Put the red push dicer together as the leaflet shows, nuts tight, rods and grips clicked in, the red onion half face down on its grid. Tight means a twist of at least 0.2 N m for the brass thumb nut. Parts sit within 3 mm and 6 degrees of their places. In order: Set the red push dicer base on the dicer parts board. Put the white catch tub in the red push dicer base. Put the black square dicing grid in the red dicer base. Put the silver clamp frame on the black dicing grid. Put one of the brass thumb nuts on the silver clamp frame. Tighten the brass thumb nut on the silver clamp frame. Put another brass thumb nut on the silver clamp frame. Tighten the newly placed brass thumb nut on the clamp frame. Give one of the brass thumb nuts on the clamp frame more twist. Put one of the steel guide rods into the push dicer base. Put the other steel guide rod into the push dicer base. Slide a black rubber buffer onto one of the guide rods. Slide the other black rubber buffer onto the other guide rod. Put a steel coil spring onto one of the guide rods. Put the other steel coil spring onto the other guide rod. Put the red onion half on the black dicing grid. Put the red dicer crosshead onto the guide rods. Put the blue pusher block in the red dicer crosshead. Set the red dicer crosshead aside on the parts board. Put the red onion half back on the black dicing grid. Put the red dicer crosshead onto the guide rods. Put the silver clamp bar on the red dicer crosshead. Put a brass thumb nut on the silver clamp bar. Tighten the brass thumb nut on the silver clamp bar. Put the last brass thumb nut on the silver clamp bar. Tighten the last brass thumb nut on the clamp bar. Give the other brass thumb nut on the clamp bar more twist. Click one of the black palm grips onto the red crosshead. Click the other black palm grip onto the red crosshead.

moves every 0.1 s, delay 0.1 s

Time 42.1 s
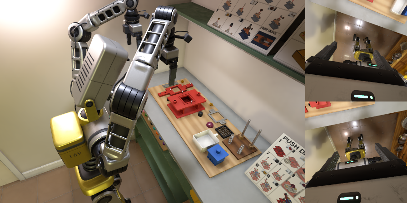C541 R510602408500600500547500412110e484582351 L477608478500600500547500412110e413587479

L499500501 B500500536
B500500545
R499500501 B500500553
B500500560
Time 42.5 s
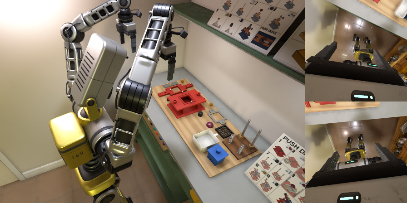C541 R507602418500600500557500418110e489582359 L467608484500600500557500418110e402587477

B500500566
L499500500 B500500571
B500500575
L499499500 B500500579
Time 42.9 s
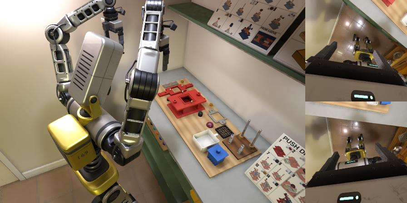C541 R500602434500600500572500431110e494582373 L447608490500600500573500431110e384587470

B500500581
R500499501 B500500581
L500500500 B500500580
R500500500 B500500579
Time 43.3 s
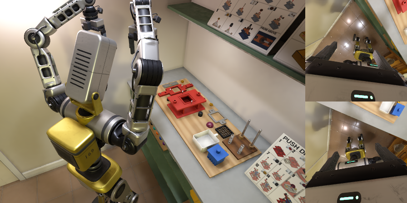C541 R487602451500600500587500451110e496582391 L422607492500600500587500451110e366587457

B500500576
B500500572
B500500567
B500500561
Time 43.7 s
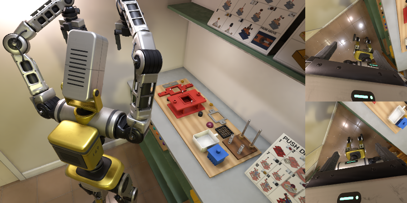C541 R472602463500600500596500471110e495582406 L399608489500600500596500472110e353587442

B500500553
L501500500 B500500545
R501500500 B500500537
B500500528
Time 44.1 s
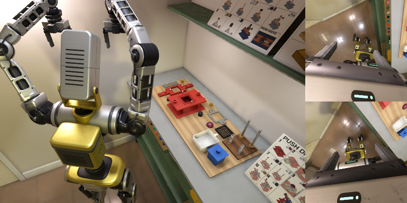C541 R461602469500600500599500486110e492582416 L385608483500600500599500487110e347587432

R501500500 B500500518
R501500499 L501500501
B503500496
L501500500 B510500483
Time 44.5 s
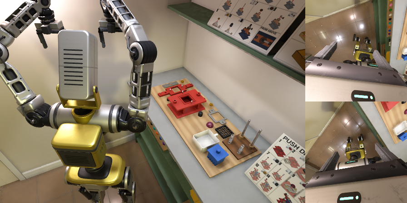C541 R457602471500600500600500491110e492582418 L381608482500600500600500491110e346587430

B518499469
R501501503 L501501503 B526499455
R502501502 B532499444
L502500501 B537498435
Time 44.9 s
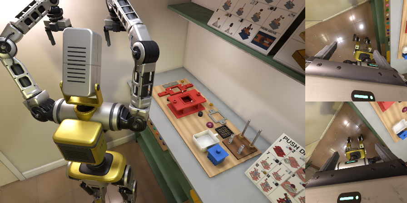C541 R467602475500600500598500480110e496582419 L392608494500600500598500480110e353587450

R501500500 B541497430
B543497427
B542497426
B540497429
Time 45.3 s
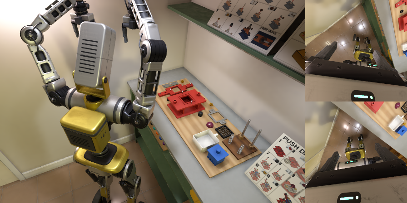C541 R488602482500600500592500460110e504582421 L419608517500600500592500460110e371587482

B537498435
B532498444
B526499454
B519499467
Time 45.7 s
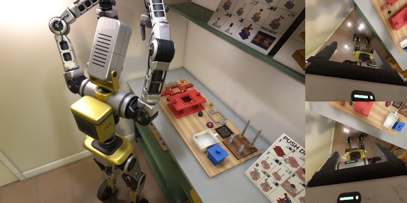C541 R507602485500600500583500444110e511582421 L445608531500600500583500444110e390587504

B511500481
hold
R498499500 L497499499
hold
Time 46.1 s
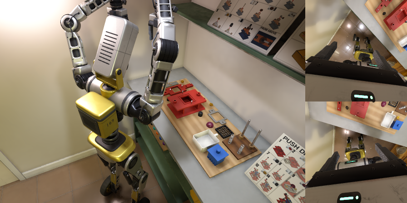C541 R512602484500600500580500440110e512582421 L453608534500600500580500440110e394587508

hold
hold
hold
hold
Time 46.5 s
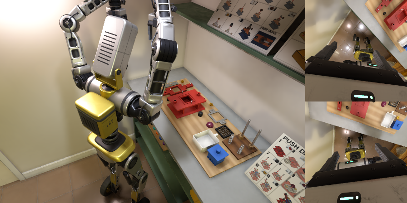C541 R511602485500600500580500440110e512582421 L452607534500600500580500440110e394587508

hold
R500500501
R499501503501501501500
R497503505502502503500
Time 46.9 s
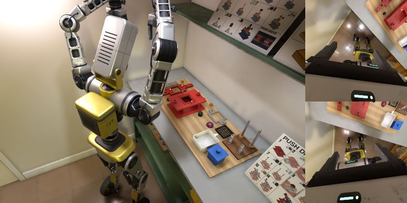C541 R511602485499600501579501439110e512582422 L452607534500600500580500440110e394587508

R495505508503502505500
R492507512504503507500
R490507515505505509500
R487507517506506512500
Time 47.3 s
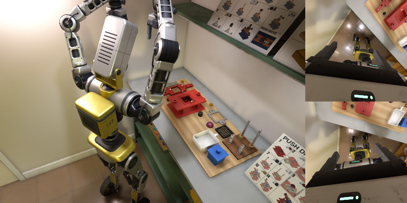C541 R508605490490599507576512436110e514583422 L452607534500600500580500440110e394587508

R484507519507508514500e516505500
R481506520507510517500
R479504521506511520500
R476501522505513523500e518507500
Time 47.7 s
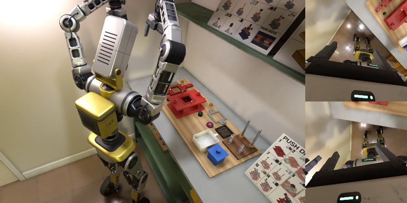C541 R500607499468593519560536428110e521585422 L452607534500600500580500440110e394587508

R474497522504515526500e521509500
R474493521502516529500e522510499
R475488521500518532500e522511499
R476482520497519535500e523513499
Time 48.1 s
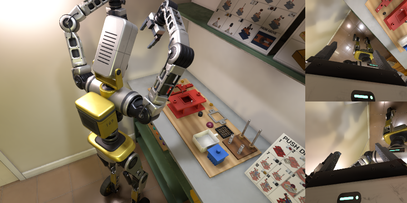C541 R489605508439572533521555419110e530589422 L452607534500600500580500440110e394587508

R480477519494520538500e523514498
R485473518491521541500e524515497
R492470517487521544500e524517496
R501468516484520546500e524519496
